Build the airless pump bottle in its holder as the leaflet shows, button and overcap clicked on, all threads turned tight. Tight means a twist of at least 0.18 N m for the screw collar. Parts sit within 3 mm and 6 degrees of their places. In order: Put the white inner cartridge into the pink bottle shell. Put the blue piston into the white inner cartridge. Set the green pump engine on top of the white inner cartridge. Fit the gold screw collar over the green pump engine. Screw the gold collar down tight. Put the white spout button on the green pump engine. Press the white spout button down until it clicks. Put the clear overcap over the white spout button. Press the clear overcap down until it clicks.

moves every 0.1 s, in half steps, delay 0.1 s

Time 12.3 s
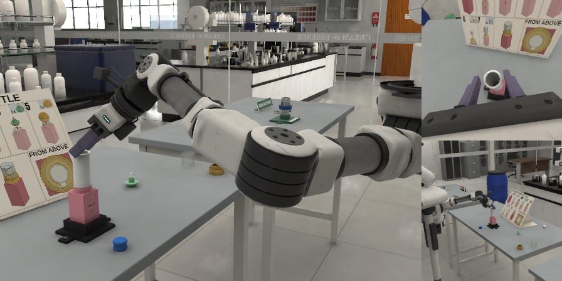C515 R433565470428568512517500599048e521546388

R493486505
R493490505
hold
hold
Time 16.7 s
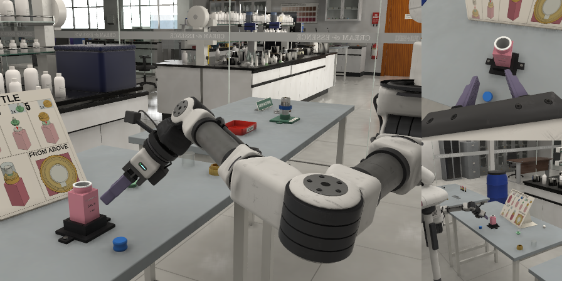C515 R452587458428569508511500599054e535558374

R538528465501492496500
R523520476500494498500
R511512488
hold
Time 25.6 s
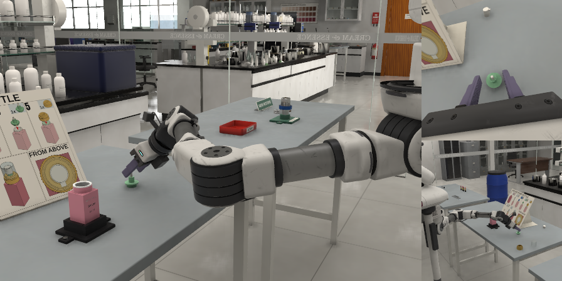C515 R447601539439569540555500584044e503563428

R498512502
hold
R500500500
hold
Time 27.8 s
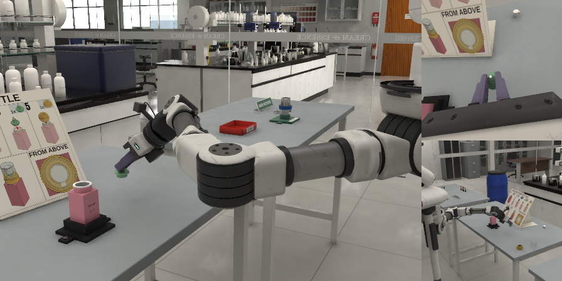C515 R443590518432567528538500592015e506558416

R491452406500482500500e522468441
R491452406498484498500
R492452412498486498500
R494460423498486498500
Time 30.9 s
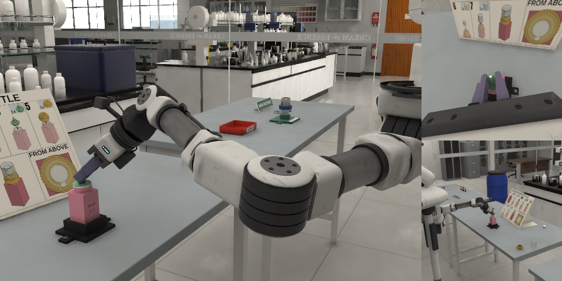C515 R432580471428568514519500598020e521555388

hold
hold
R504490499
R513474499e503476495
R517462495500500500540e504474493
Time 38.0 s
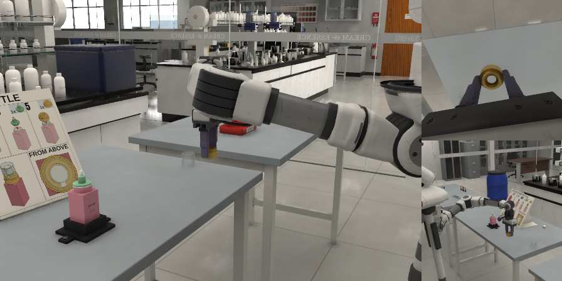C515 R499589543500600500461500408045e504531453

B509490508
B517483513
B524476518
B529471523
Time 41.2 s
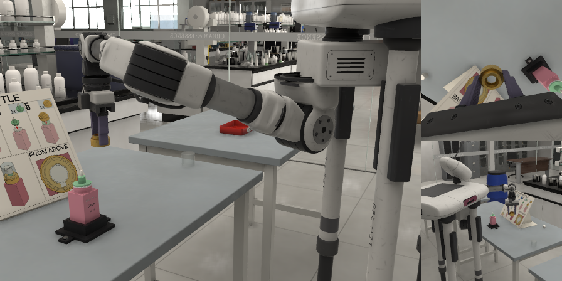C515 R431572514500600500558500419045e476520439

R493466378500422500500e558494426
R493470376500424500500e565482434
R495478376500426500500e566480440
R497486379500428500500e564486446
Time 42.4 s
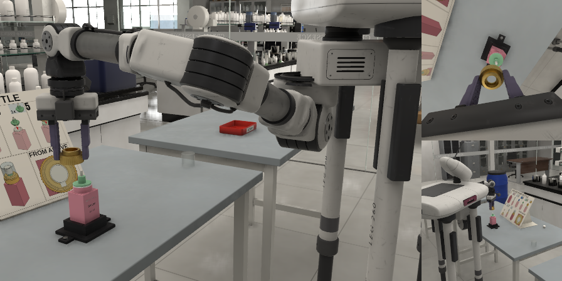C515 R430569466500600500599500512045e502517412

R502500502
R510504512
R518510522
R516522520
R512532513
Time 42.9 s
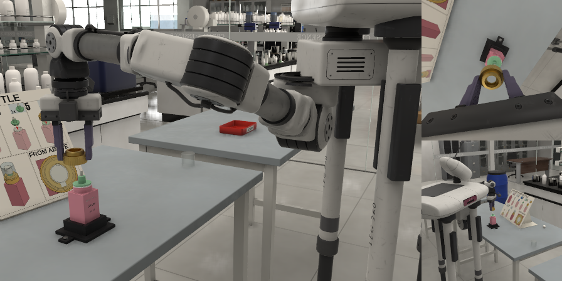C515 R432570468500600500599500512045e502517412

R505538507
R502538502
R498534500
R498528500e498506500
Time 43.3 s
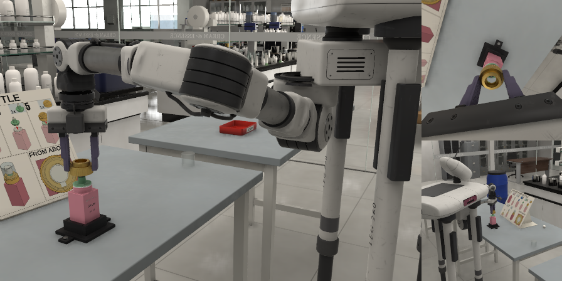C515 R433577470500600500599500512045e501520411

R500516500
R502504500498500500500
hold
hold
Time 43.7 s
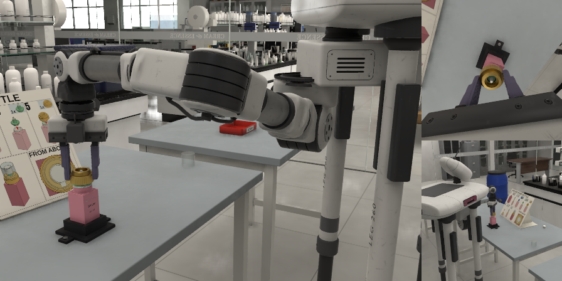C515 R433581470500600500599500512045e501521411

R498502500
R498506500
R498510500
R500510500
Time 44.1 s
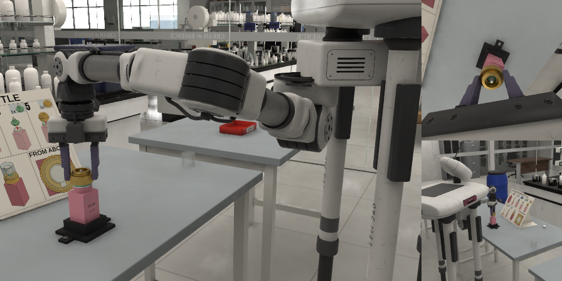C515 R433581470500600500599500512045e501521411

R500506500
hold
hold
hold
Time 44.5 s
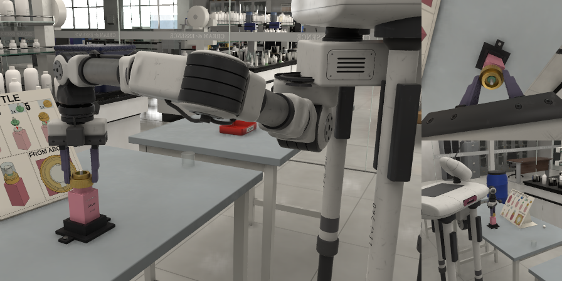C515 R433582470500600500599500512045e501522411

R500506500
R500512500500508500500
R498512500500546500500
R498506500500588500500e495526493
R498506500500612500500
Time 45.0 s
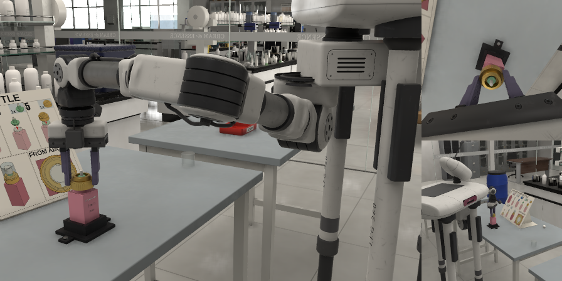C515 R433584470501600500600499500045e500524411

R498506500498618500500e495528493
R498506500498618500500
R500506500498618500500e495528495
R500506498498618500500
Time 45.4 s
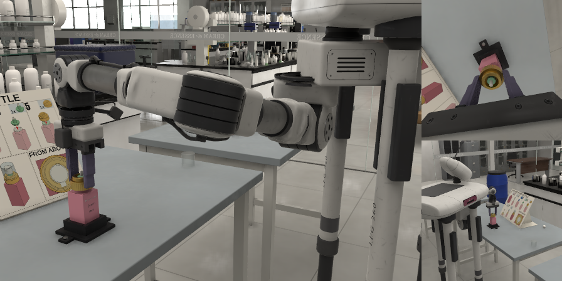C515 R433584470500600500569500427045e499530409

R500506498498618500500e497526495
R500506498498616500500
R500506498498616500500e494518501
R500506498496618499500
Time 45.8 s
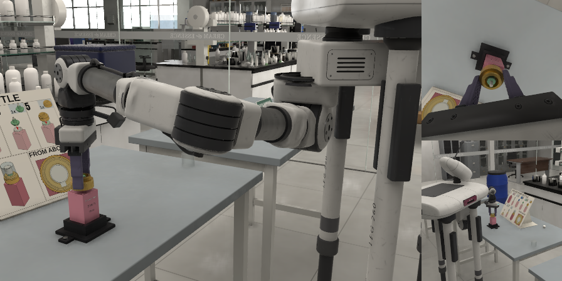C515 R433584470499600501492501400045e498535409

R500506498496618499500
R499506496496618499500e494520501
R499506496496618499500
R499506496496618501500e498504502
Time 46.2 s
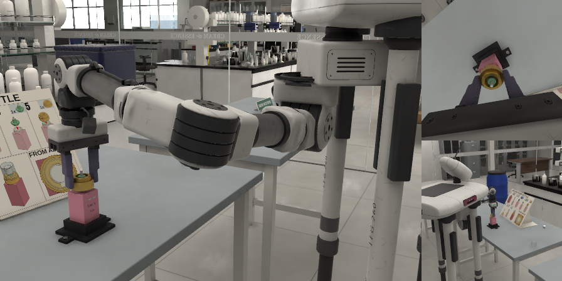C515 R433584470500600501421501439045e497540409

R499506496496618501500e504482501
R499506496498618502500e507486497
R499506496498616502500
R499506496498616502500e496516501
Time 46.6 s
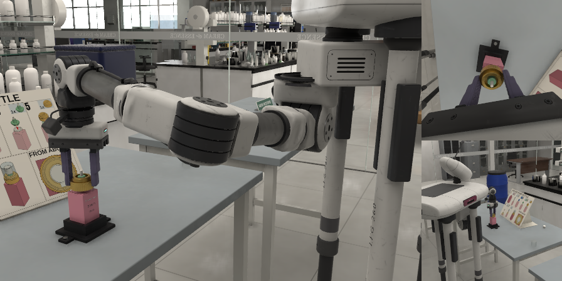C515 R433584470501600501400501507045e497539409

R498506498498618502500e500510498
R498506498498618502500e504482501
R496506497498610500511
R496506497500572500500e502498498
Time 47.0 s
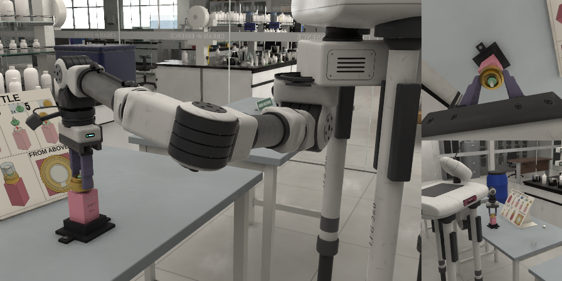C515 R433584470500600500447500585045e497539409

hold
hold
R498506498
hold
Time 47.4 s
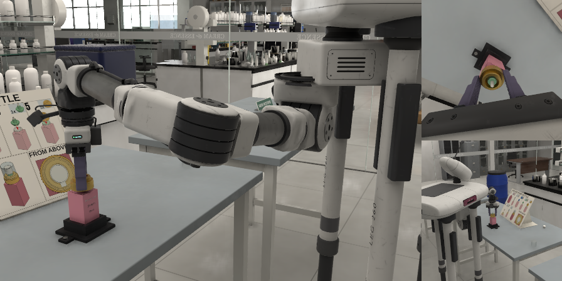C515 R433584470500600501475500597055e497539409

R502498500500492500500
R500498500500454500500
R500498500500412500500e502484502
R500500500500390500500
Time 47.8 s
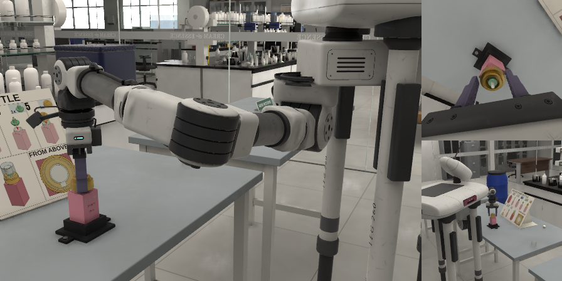C515 R433585470500600500463500593056e497539408

R500498500500384502500e506476501
R500500500500384502500
R500500500502384500500e505472503
R500500502502384500500
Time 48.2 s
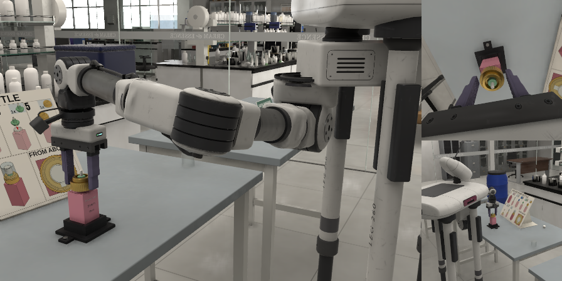C515 R433585470500600499407500538056e498535409

R500498500502382500500e505470505
R500498500502384500500
R500498500502384500500e505474505
R500500500500384500500
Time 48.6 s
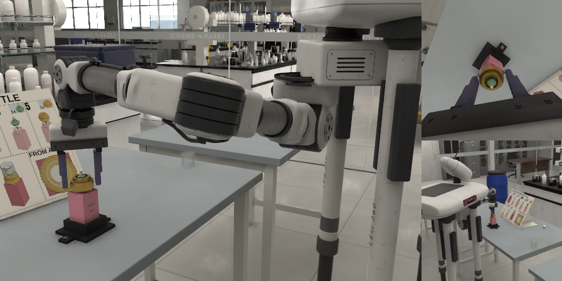C515 R433584470500600500406500466056e499529409

R500500500500384500500e507466508
R500500500502384502500
R500498500502382502500e502498500
R500500500502382500500
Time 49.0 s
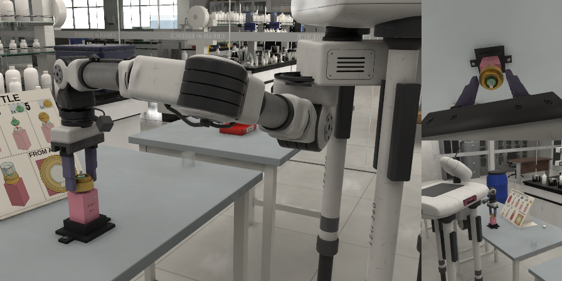C515 R433584470500600500461500408056e501523411

R498500500502384500500e498506500
R500498500502384500500e498502500
R500498500502384500500
R500500500502384500500e500498502
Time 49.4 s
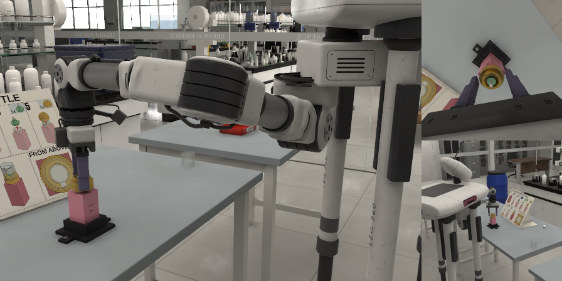C515 R433584470500600500552500414056e500524410

R500500500500392500500e498504500
R500500500500430500500
R500500500500472500500
hold
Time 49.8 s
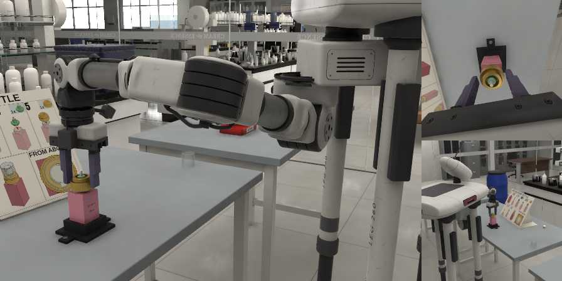C515 R433584470500600500595500468056e500524411

R500500500500500500485
hold
hold
hold
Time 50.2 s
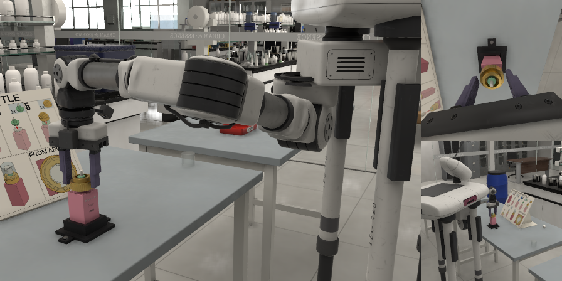C515 R433584470500600500596500471049e500524411

hold
hold
R500500500500500500494
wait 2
R500500500500546500500
R500500500500592500500e497524493
R500500500500614500500
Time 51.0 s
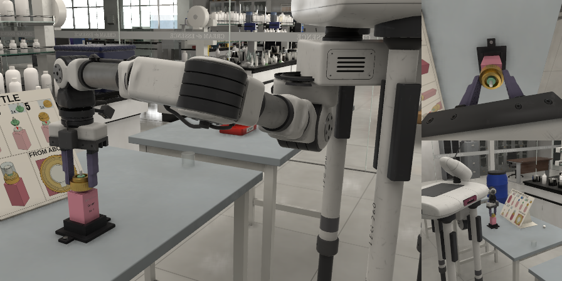C515 R433584470500600500592500460045e500525410

R500500500498616500500
R500500498498618500500e492524498
R500500498498616500500
R500500498498616500500e494520499
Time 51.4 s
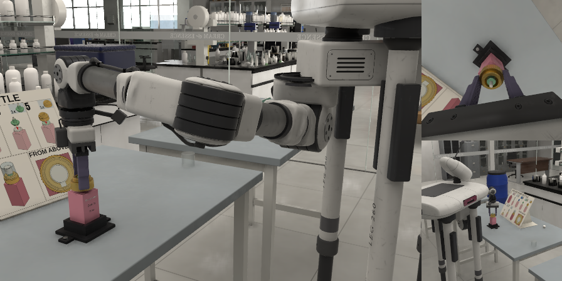C515 R433584470500600501533501406045e499531409

R500502498496616499500
R500500498496616501500e494518501
R498500498496616501500
R499502496496618501500e494518501
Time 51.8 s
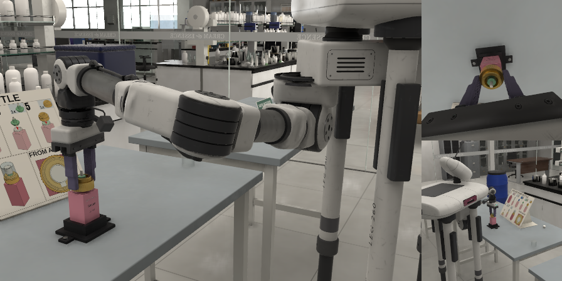C515 R433584470500600501453501412045e498537409

R498502498496618501500
R498502498498616502500e498510500
R498502498498616502500e500502500
R498502498498616502500e506480499
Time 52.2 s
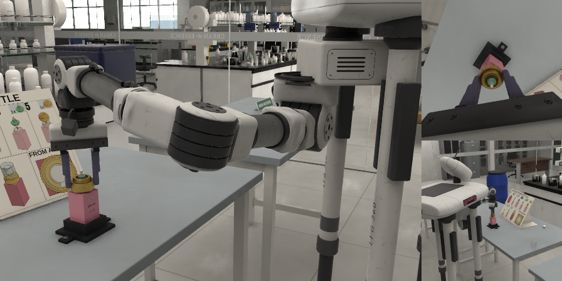C515 R433584470501600501403501476045e497540409

R498502498498616502500
R498502498498616502500e500502500
R498502500500618500500
R498502500498618500500e500506498
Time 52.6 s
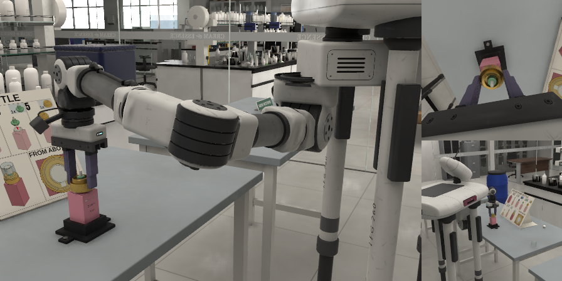C515 R433584470500600500417500556045e497540409

R498502500498616500500e504484499
R500502498498616500500e507484497
R500502498498608500511
R500502498498570500500
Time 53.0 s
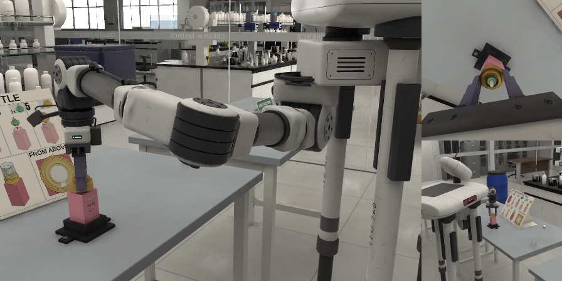C515 R433584470500600501486499599045e497539408

R498502498498528500500
hold
hold
hold
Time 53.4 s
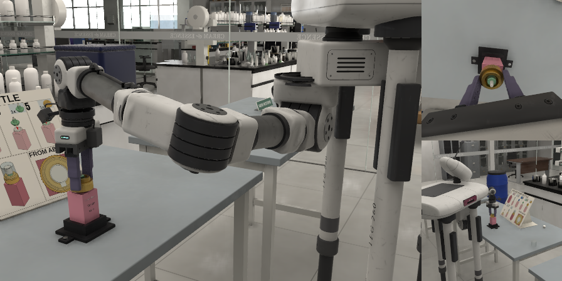C515 R433584470500600501517499598045e497541408

hold
hold
R500500500498492500500e500490502
R502500500500454500500e502482502
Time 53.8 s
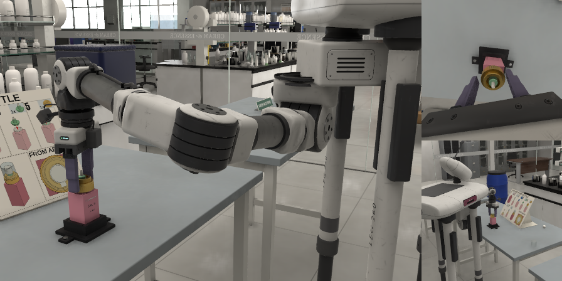C515 R433585470500600500517500599056e497541408

R500500500500412500500
R500500500502390500500e504482501
R500498502502386502500
R500498500500384502500e506476501
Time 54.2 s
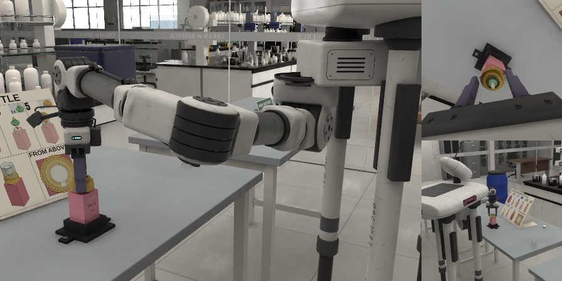C515 R433585470500600500466500594056e497538409

R500500500500384500500
R500500500502384500500e506478501
R500500502502384500500e505472503
R500500500502384500500
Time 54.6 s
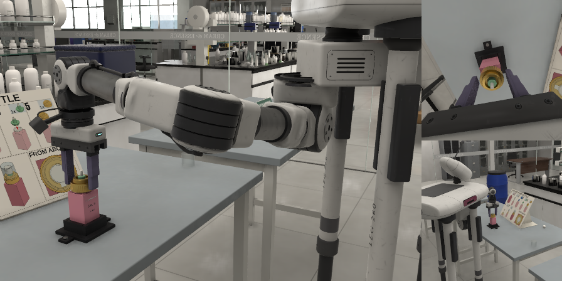C515 R433585470500600500408500539056e498533409

R500500502502384500500e505472505
R500500500500384500500
R500500500500384500500e507470506
R500500500502384502500
